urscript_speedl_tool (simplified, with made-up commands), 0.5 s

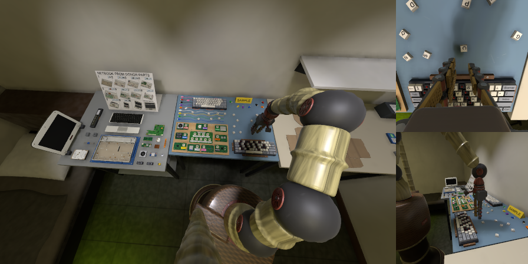R 414 850 431, -1 100 0, 100 1 -3, 26. Base. Camera 919, 0 90 45, 100 0 0

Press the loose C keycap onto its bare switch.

speedl(in_tool([0.053, 0.009, 0.049, 0.00, 0.00, -0.03]), a=5)
rq_move(205)
set_base([0.000, 0.000, 0.000])
